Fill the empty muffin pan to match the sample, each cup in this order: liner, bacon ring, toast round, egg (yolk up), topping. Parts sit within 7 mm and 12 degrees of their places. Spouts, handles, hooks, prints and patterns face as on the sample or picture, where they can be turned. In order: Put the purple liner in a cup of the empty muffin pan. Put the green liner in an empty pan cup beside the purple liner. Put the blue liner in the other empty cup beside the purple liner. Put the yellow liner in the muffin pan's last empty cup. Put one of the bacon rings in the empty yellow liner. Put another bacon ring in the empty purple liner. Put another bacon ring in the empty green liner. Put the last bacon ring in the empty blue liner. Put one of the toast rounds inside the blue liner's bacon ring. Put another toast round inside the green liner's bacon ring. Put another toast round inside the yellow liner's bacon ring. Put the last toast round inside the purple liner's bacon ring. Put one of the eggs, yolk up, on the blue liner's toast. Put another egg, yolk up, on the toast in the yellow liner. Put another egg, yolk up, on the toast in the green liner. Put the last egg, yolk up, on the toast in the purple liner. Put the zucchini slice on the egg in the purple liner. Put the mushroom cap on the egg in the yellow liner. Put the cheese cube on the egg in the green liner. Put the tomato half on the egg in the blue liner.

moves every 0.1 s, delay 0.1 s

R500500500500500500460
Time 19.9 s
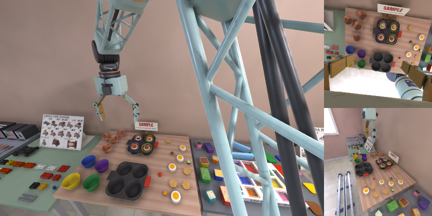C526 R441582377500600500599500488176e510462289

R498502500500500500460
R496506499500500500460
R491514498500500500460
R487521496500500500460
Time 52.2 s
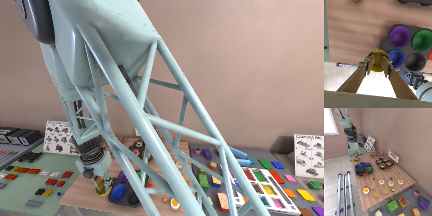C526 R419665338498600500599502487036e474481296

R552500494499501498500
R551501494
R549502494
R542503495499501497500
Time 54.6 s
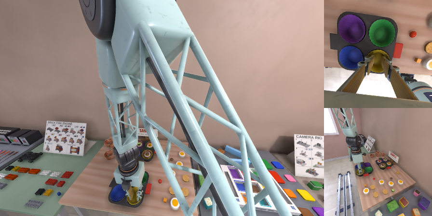C526 R462677332500600500599500484036e486480306

hold
R500501500500500500490
R500501500500500500490
R500501500500500500490
hold
R500500500500500500488
hold
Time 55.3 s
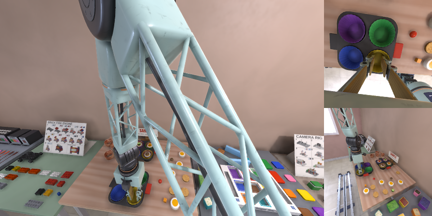C526 R462678332500600500599500484028e486481306

hold
hold
hold
hold
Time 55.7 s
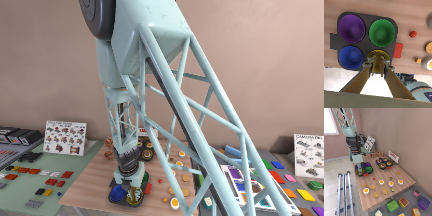C526 R462677332500600500599500484016e486480306

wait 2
R500496500
R500491500
R500483500
R499478501
R496473503
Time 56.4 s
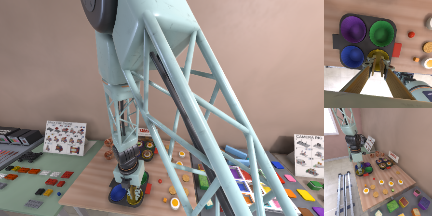C526 R462674332500600500599500484016e488478303

R492473508
R486477516
R480483522
R472490529
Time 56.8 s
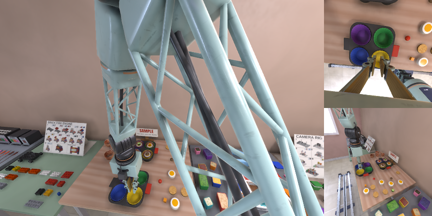C526 R458662336500600500599500484016e494472298

R468495533
R466499537
R465500538
R464500538
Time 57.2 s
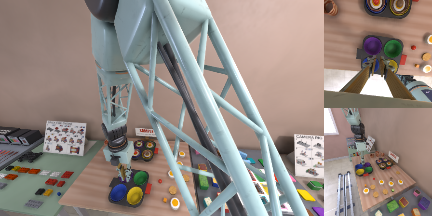C526 R445659350501600499599499484016e489476302

R464501538
R464501538
R464501538
R464500538
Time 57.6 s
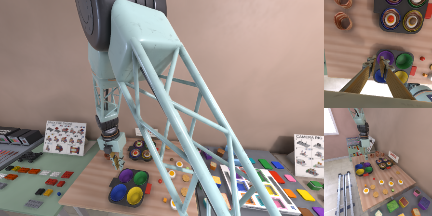C526 R432659364501600498599498484016e481485311

R464500538
R464501538
R464501537
R465501537
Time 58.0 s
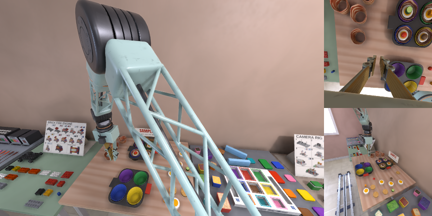C526 R414658383501600498599498484016e473496319

R466501536
R470501532
R475501525
R483501518
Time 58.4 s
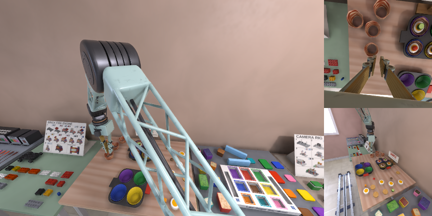C526 R400658398502600498599498484016e466509327

R489501512
R494500507
R497500503
hold
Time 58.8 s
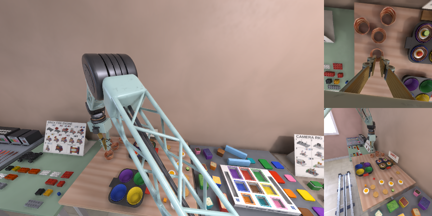C526 R394658404501600499599499484016e463515330

hold
hold
R499503500501500501540
R499507500500500500540
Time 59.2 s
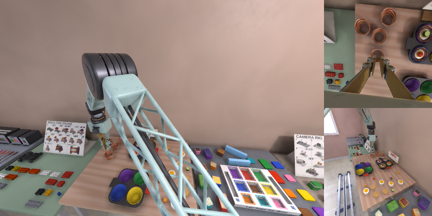C526 R394658404500600500599500484016e463514330

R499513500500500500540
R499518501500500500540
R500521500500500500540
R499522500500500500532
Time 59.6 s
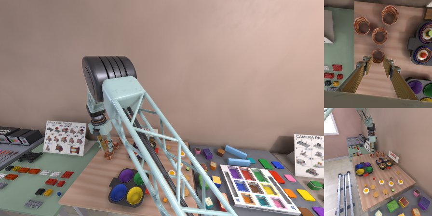C526 R394663404500600500599500484051e462517331

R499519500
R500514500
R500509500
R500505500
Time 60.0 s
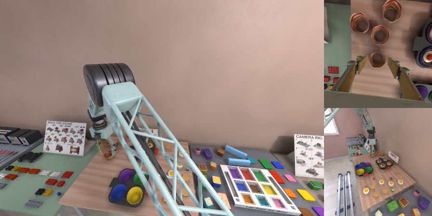C526 R393672404500600500599500484083e460521333

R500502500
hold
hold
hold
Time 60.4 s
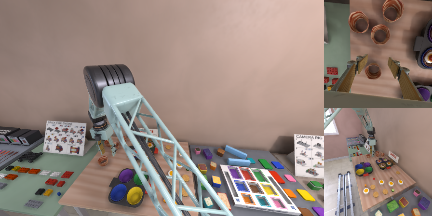C526 R393673404500600500599500484083e460522333

hold
R500494500
R500488500
R500482500
